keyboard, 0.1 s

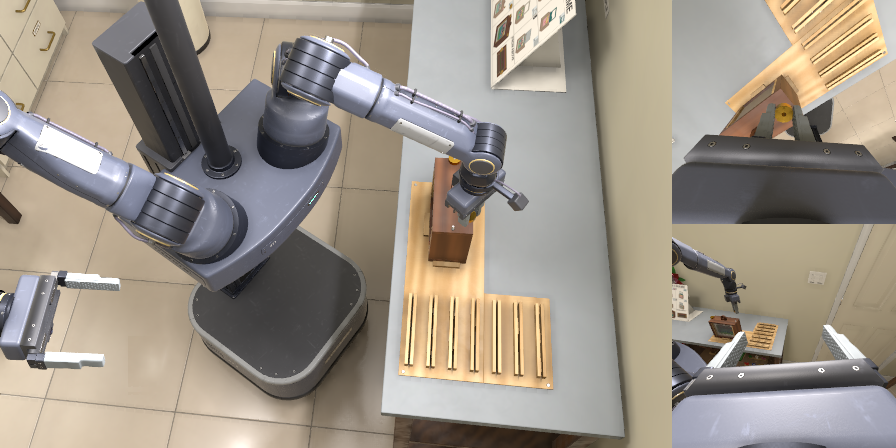R -378 856 331, 98 21 0, 4 -16 -99, 110. L 195 1149 650, 0 100 0, -75 0 -66, 24. Base. Camera 2169, -5 87 48, 100 6 0

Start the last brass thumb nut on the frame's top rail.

L> a7 f1 w2 q5 x24
